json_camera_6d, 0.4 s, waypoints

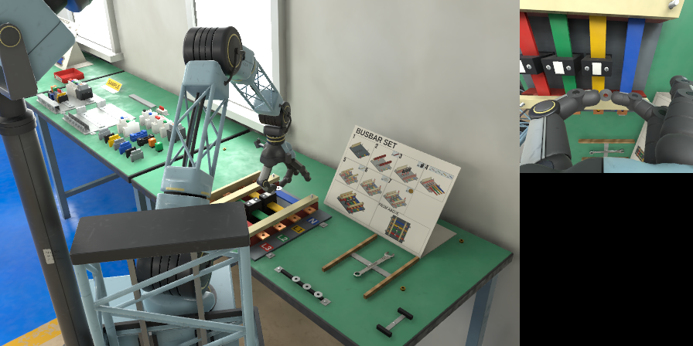R 63 49 1837, 6 86 50, 76 -36 53, 16, tips 0 -22 158, 30 111 168, 0 18 160, -30 111 167. Base. Camera 1066, -4 -87 -49
{"arm": {"position": [0.063, 0.049, 1.837], "rotation": [-0.642, -0.354, 0.681, 0.765, -0.362, 0.533], "gripper": 0.016, "thumb": [0.000, -0.022, 0.158], "index": [0.030, 0.111, 0.168], "middle": [0.000, 0.018, 0.160], "ring": [-0.030, 0.111, 0.167]}, "base": [0.000, 0.000, 0.000]}

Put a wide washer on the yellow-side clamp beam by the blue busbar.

{"arm": {"position": [0.055, 0.001, 1.946], "rotation": [-0.655, -0.353, 0.667, 0.754, -0.353, 0.553], "gripper": 0.001, "thumb": [0.000, -0.020, 0.157], "index": [0.030, 0.111, 0.168], "middle": [0.000, 0.014, 0.159], "ring": [-0.030, 0.112, 0.167]}, "base": [0.000, 0.000, -0.001]}
